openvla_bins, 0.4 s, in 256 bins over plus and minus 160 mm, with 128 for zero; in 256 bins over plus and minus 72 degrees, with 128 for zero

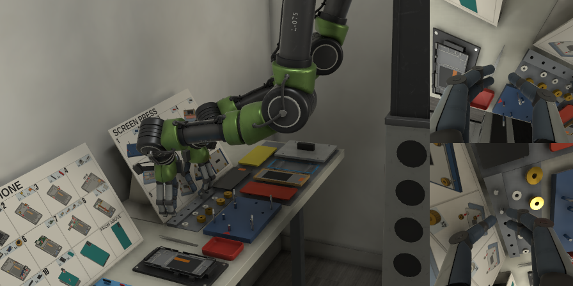R -48 133 1763, 8 93 36, 78 16 -60, 16, tips 0 -17 146, 12 16 146, -12 16 146. L -114 168 1557, 8 93 36, 19 -37 91, 23, tips 0 21 146, 12 -20 147, -12 -20 147. Base. Camera 1599, -8 -93 -36

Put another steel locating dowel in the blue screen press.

128 137 132 128 128 128 33 128 128 128 128 128 128 128 128 128 128 128 128 128 128 128 47 128 128 128 128 128 128 128 128 128 128 128 128
